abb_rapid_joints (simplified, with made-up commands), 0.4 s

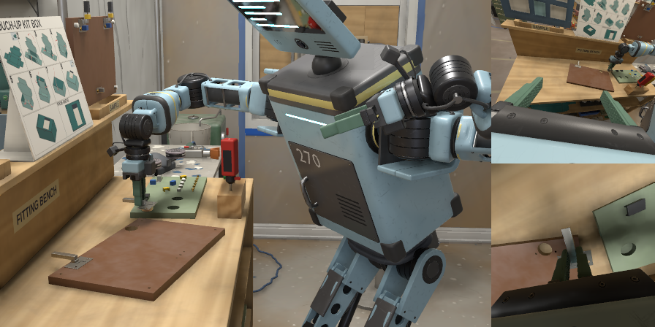R joints 122 72 -109 112 88 -79 82, 436 -394 77, -1 0 -100, -68 -73 0, 13. L joints 113 117 -58 135 145 -50 -33, 329 331 397, 61 -69 -39, -75 -66 -1, 110. Torso joints 428. Base. Camera 1011 1200 600, -48 -84 -24, -87 50 0
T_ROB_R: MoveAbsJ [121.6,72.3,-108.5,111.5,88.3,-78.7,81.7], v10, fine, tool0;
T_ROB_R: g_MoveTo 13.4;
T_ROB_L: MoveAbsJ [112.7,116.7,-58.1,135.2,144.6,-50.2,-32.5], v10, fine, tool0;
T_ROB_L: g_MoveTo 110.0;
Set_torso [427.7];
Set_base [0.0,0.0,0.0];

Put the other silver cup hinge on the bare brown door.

T_ROB_R: MoveAbsJ [118.5,60.3,-108.3,101.0,89.7,-75.5,89.1], v200, fine, tool0;
T_ROB_R: g_MoveTo 0.0;
T_ROB_L: MoveAbsJ [112.6,116.8,-58.5,135.4,144.5,-50.0,-32.8], v10, fine, tool0;
Set_torso [429.5];
Set_base [-0.2,0.0,0.0];
